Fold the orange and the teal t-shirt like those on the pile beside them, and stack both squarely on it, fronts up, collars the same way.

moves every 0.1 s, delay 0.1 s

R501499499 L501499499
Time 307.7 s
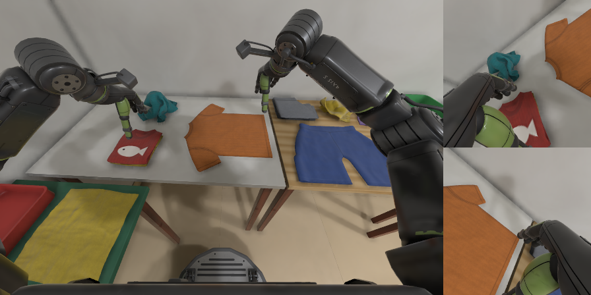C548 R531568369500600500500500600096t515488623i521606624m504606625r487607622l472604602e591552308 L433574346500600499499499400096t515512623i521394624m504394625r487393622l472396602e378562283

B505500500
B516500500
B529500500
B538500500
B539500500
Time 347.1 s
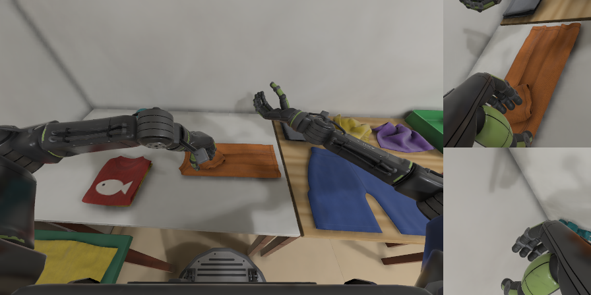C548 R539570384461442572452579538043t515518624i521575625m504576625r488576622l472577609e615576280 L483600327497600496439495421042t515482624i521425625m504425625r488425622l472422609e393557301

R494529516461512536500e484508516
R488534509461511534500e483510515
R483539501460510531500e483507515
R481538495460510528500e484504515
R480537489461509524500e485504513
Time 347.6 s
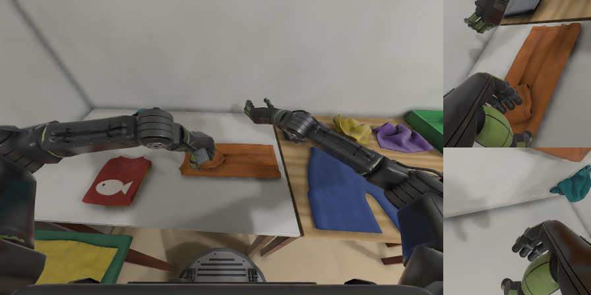C548 R535591392502501600412548502043t515518624i521575625m504576625r488576622l472577609e607580288 L483601327497600496439495421042t515482624i521425625m504425625r488425622l472422609e393557301

R482534484462508520500
R487530481463508516500
R493526480464508511500
R499520480467507508500
R506513480469506505500
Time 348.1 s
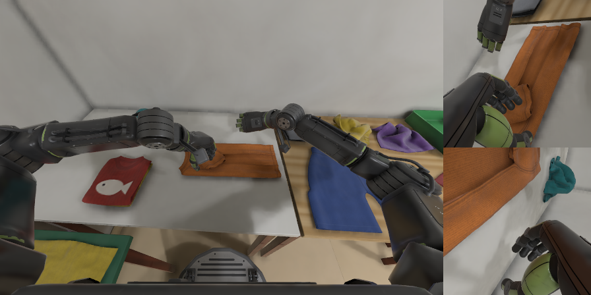C548 R528611381508567574402517495043t515518624i521575625m504576625r488576622l472577609e600580295 L483600327497600496439495421042t515482624i521425625m504425625r488425622l472422609e393557301

R511507481472504503500e498486508
R516502483475503502500e500484507
R520497485477502501500e500486505
R521492485480501501500e501486504
R520488487482500501500e502486502
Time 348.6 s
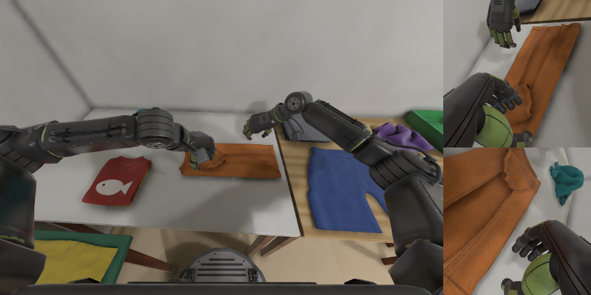C548 R536614371508594533401510495043t515518624i521575625m504576625r488576622l472577609e599573298 L483600327497600496439495421042t515482624i521425625m504425625r488425622l472422609e393557301

R519486488484500502500e501487503
R518485489487500502500e502488502
R516484491490499502500e502489501
R513485492491499503500e502490500
R511487493493499503500
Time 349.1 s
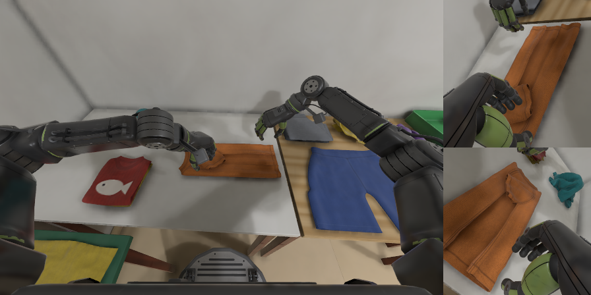C548 R546607364503600508400504492043t515518624i521575625m504576625r488576622l472577609e601566299 L483600327497600496439495421042t515482624i521425625m504425625r488425622l472422609e393557301

R509489494495499502500
R506491496496499501500
R502495497498500501500
R500498498
R500499499
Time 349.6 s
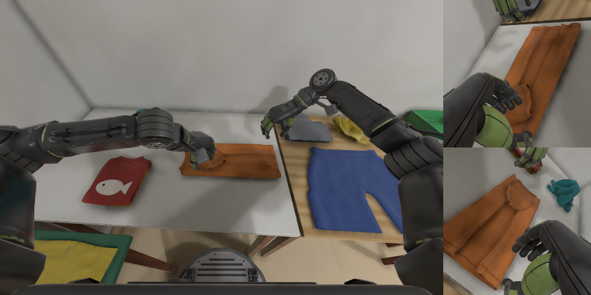C548 R550603361500600500400500491043t515518624i521575625m504576625r488576622l472577609e602564299 L483600327497600496439495421042t515482624i521425625m504425625r488425622l472422609e393557301

hold
hold
R499501499 L506499500500504500500
R499503499 L513500501500509500500
R500504499500500501500 L517500501500511500500
R500505499 L519500502500512500500
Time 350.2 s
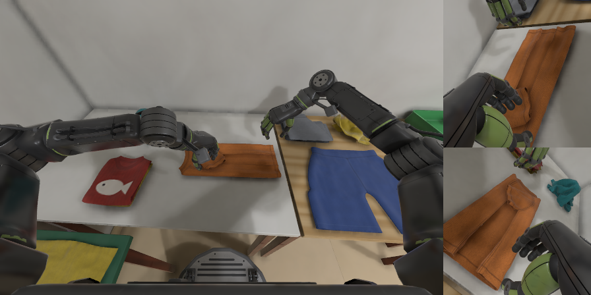C548 R550604362500600500400500491043t515518624i521575625m504576625r488576622l472577609e602564299 L486601328497600496434495425042t515482624i521425625m504425625r488425622l472422609e395557302

R500505499500500501500 L521500502500513500500
R500505499500500501500 L523500502500513500500
R499506499500501501500 L525501502500514499500
R499507498500501501500 L527502502501516499500e520500511
R500507498500500502500 L529502503501516500500
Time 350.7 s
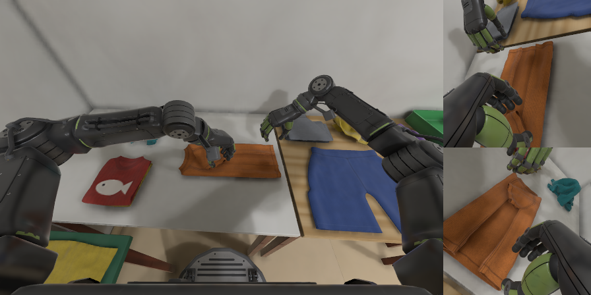C548 R550608362498600500400498492043t515518624i521575625m504576625r488576622l472577609e602566298 L498601329496600497417495444042t515482624i521425625m504425625r488425622l472422609e404558308

R500507499500500502500 L530502503500516500500
R500507499 L531503503500516500500
R499506499500501501500 L533502503501515499500
R499507499 L535504503501514500500
R499507499 L536505504500513500500
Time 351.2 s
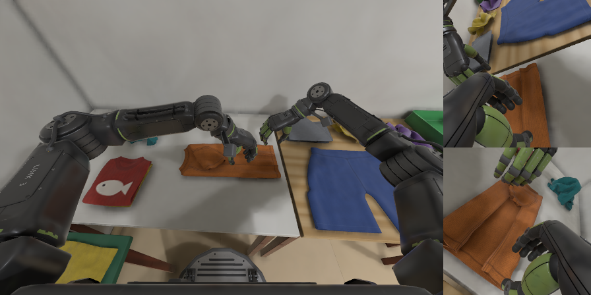C548 R549613361495600500400495492043t515518624i521575625m504576625r488576622l472577609e602569297 L516604331495600498404495472042t515482624i521425625m504425625r488425622l472422609e420560314

R499507499 L536506504500512500500
R499507499 L535507504500511500500
R499507499 L533508503500511500500
R499507499 L531509502501510499500
R499506499 L529512501501506499500e531506498
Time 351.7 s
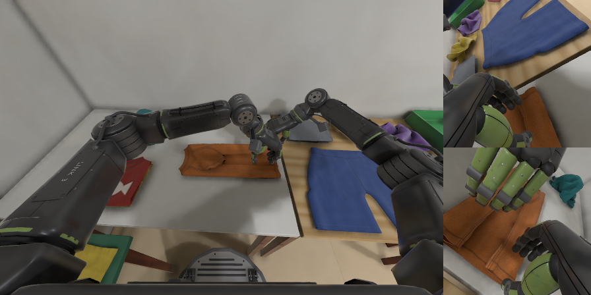C548 R549617361494600500400494493043t515518624i521575625m504576625r488576622l472577609e601571297 L536608334494600499400494495042t515482624i521425625m504425625r488425622l472422609e442563317

R499505499e500500501 L527515501e530505497
R499505498 L520517500501501500500
R499504499 L512518499
R499504499 L505520500
R499503499 L501519500
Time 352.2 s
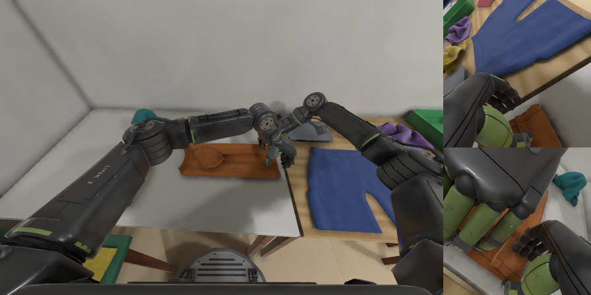C548 R549621361495600500400495493043t515518624i521575625m504576625r488576622l472577609e601572297 L548617335494600500400494501042t515482624i521425625m504425625r488425622l472422609e455566316

L499511499
hold
hold
hold
hold
R499501499 L499501499
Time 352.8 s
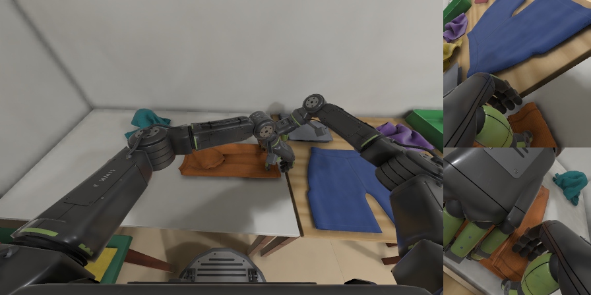C548 R549622361495600500400495493043t515518624i521575625m504576625r488576622l472577609e601572297 L549622335494600500400494501042t515482624i521425625m504425625r488425622l472422609e456570315

R499503499 L499503499
R499504499 L499504499
R499504499 L499504499
R499504499 L499504499
R499503499 L499503499
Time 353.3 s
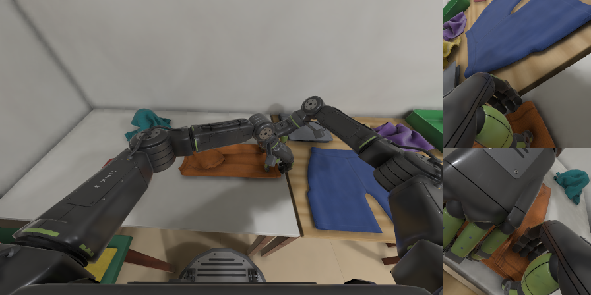C548 R549624361494600500400494493043t515518624i521575625m504576625r488576622l472577609e601573297 L549625335494600500400494501042t515482624i521425625m504425625r488425622l472422609e456571315

Rm500499500 L499501499
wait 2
R499502499t500505500i500496500m500496500r500495500l500495500 L498501499t500495500i500505500m500505500r500505500l500504500
R497502499 L497501499
R496502499i500496500m500496500r500495500l500495500 L496501499t500495500m500505500r500505500l500504500
R497502499t500504500i500496500m500496500r500495500l500495500 L495501500t500496500i500505500m500505500r500505500l500505500
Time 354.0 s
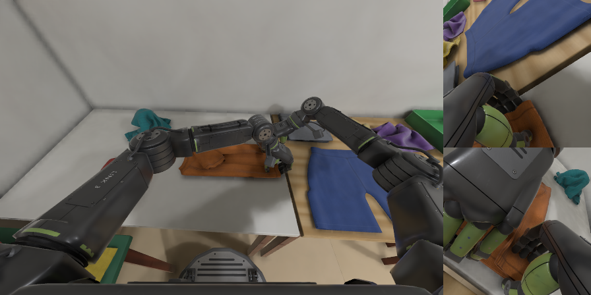C548 R549624362494600500400494493038t515520624i521573625m504573625r488572622l472574609e600574297 L549625335494600500400494501036t515479624i521427625m504428625r488428622l472425609e456572315

R497502499t500504500i500496500m500496500r500495500l500495500 L496501500t500496500i500505500m500505500r500505500l500505500
R497502499t500504500i500496500m500496500r500495500l501495500 L496501499t500496500i500505500m500505500r500505500l500505500
R496502499t500505500i500496500m500496500r500495500l501495500 L496501499t500496500i500505500m500506500r500505500l500505500
R496502499t500505500i500496500m500496501r500495500l500495500 L495501500t500496500i500505500m500506500r500505500l500506500
R497502498t500505500i500496500m500496501r500495500l500495500 L495501500t500496500i500505500m500506500r500505500l501506500
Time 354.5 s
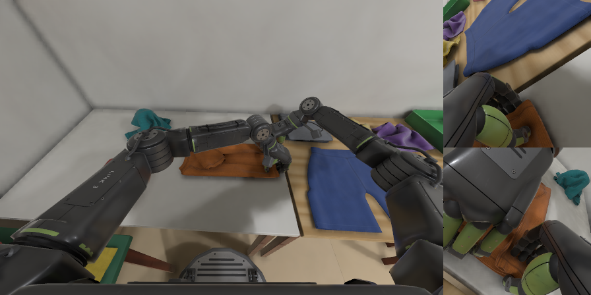C548 R547624362494600500400494493029t515524624i521567625m504567625r488565622l473567609e600574298 L547625335494600500400494501024t515474624i521434625m504435626r488435622l472432609e454572315

R497502498t500505500i500496501m500496501r500495500l500495500 L496501499t500496500i500506500m500506500r500505500l501506500
R497502499t500505500i500496500m500495500r500495500l500495500 L496501499t500496501i500506500m500506500r500505500l500506500
R497502499t500506500i500496500m500495500r500495500l500495500 L496501499t500496500i500506499m500506499r500505500l500506500
R497502499t500506500i500495500m500495500r500494500l500495500 L496501500t500496500i500506500m500506499r500505500l500506500
R497502499t500506499m500495500r500494500l500495500 L496502500t500494500i500506500m500507499r500505500l500506500
